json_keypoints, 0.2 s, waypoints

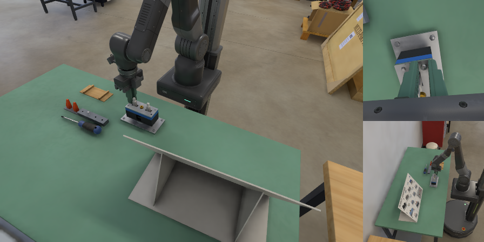R 378 -106 92, 0 0 -100, -100 6 0, 13. Base. Camera 852 330 612, -64 -28 -71, -46 88 7
{"arm": {"points": [378.2, -106.7, 212.4, 394.7, -107.1, 92.4, 362.0, -105.3, 92.4]}, "base": [0.0, 0.0, 0.000]}

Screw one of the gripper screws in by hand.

{"arm": {"points": [376.8, -106.4, 211.9, 387.2, -103.1, 92.0, 368.2, -109.2, 91.9]}, "base": [0.1, -0.8, 0.001]}
